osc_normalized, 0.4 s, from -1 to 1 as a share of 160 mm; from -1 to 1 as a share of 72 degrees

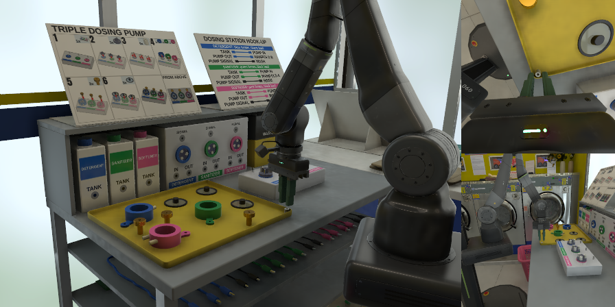R 367 -146 47, 0 0 -100, 85 -52 0, 17. Base. Camera 93 826 418, 40 -88 -24, -91 -42 1

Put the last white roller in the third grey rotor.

[0.000, -0.002, -0.020, 0.000, 0.000, 0.000, 0.70, 0.000, 0.000, 0.000]
